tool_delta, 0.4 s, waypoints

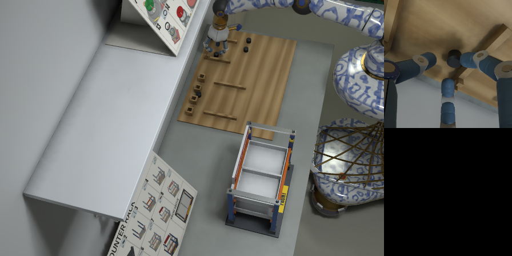R -18 1635 1468, -12 99 5, -27 1 -96, 34, tips 0 -25 147, 22 13 146, -22 13 147. Base. Camera 1684, -7 84 54, 100 8 0

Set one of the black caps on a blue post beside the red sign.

R502501523500500500499t500500500i500500500m500500500 B500500500
